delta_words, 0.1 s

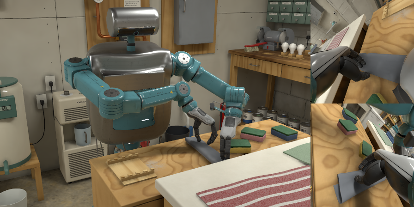R 196 532 1204, 0 100 -1, 92 0 -40, 26, tips 15 26 124, 21 67 125, 4 68 125. L 254 532 1073, 0 100 0, 30 0 95, 26, tips 15 -26 125, 21 -67 125, 4 -68 126. Base. Camera 560, 0 30 95, 100 1 0

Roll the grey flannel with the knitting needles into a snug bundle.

R right 3 away 1 tipaway 0 close 1t500499500i500501500m500500500 L right 3 down 1 away 1 tipaway 0 close 1t501500500i500500501m500500500 B500500500
